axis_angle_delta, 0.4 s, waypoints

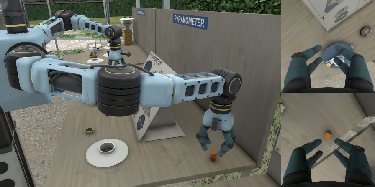R 548 -455 74, 0 1 -100, 53 -85 -1, 31, tips 18 -23 131, 19 24 131, -19 24 131, -19 -23 131. L 463 199 150, 0 0 -100, -76 -65 0, 30, tips 19 24 131, 19 -23 131, -19 -23 131, -19 23 131. Base. Camera 120 -827 498, 39 83 -41, 90 -44 -3

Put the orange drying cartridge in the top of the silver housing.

right position: 0.2 0.3 -3.7; gripper: 3.0; thumb: 0.0 0.0 0.0; index: 0.0 -0.1 0.0; middle: 0.0 0.0 0.0; ring: 0.0 0.0 0.0
left position: 0.0 0.0 0.0; rotation: -0.80 -0.60 0.02 0.7; gripper: 3.1; thumb: 0.0 -0.1 0.0; index: 0.0 0.0 0.0; middle: 0.0 0.0 0.0; ring: 0.0 0.0 0.0
base: 0.0 -0.1 0.0
